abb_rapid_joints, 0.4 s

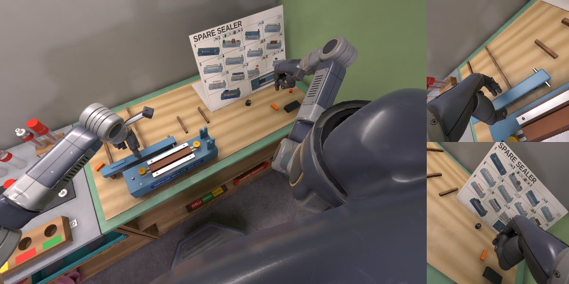R joints 52 35 3 82 32 -96 -53, 440 -517 147, 2 1 -100, 99 13 2, 0, tips 21 44 80, 18 48 124, 6 44 75, -10 40 66, -22 38 59. L joints 22 57 -83 85 39 -84 61, 488 36 89, -29 0 -96, -96 -1 29, 38, tips 15 -20 124, 23 -73 125, 6 -74 125, -10 -40 66, -21 -39 59. Torso joints 618. Base. Head -30 60. Camera 91 -35 682, 43 -25 -87, -50 -87 0
T_ROB_R: MoveAbsJ [52.0,35.0,3.4,81.5,31.9,-95.8,-53.4], vmax, fine, tool0;
T_ROB_R: g_MoveTo 0.0;
T_ROB_R: Set_thumb [20.9,44.1,80.2];
T_ROB_R: Set_index [17.6,47.6,124.5];
T_ROB_R: Set_middle [6.0,43.7,74.5];
T_ROB_R: Set_ring [-10.0,40.2,66.2];
T_ROB_R: Set_little [-22.2,38.4,59.3];
T_ROB_L: MoveAbsJ [21.6,57.1,-82.9,85.2,39.0,-83.6,61.4], vmax, fine, tool0;
T_ROB_L: g_MoveTo 38.3;
T_ROB_L: Set_thumb [15.1,-20.3,124.3];
T_ROB_L: Set_index [23.3,-73.5,125.1];
T_ROB_L: Set_middle [6.3,-73.8,124.9];
T_ROB_L: Set_ring [-10.4,-39.9,65.8];
T_ROB_L: Set_little [-21.2,-39.3,59.2];
Set_torso [617.7];
Set_base [0.0,0.0,0.0];
Set_head [-30.0,59.9];

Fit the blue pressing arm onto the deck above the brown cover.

T_ROB_R: MoveAbsJ [53.7,39.1,3.2,72.8,31.0,-93.5,-57.5], vmax, fine, tool0;
T_ROB_R: Set_thumb [21.3,44.9,80.6];
T_ROB_R: Set_index [17.7,47.2,124.5];
T_ROB_R: Set_middle [5.7,43.3,74.9];
T_ROB_R: Set_ring [-10.2,40.5,66.5];
T_ROB_R: Set_little [-21.4,38.7,59.8];
T_ROB_L: MoveAbsJ [21.7,57.1,-82.9,85.2,39.1,-83.6,61.2], vmax, fine, tool0;
T_ROB_L: g_MoveTo 38.7;
T_ROB_L: Set_thumb [15.3,-19.9,124.3];
T_ROB_L: Set_index [23.3,-73.7,125.1];
T_ROB_L: Set_middle [6.2,-74.0,125.0];
T_ROB_L: Set_ring [-10.6,-40.0,65.9];
T_ROB_L: Set_little [-20.8,-39.3,59.2];
Set_base [-0.1,-0.1,0.0];
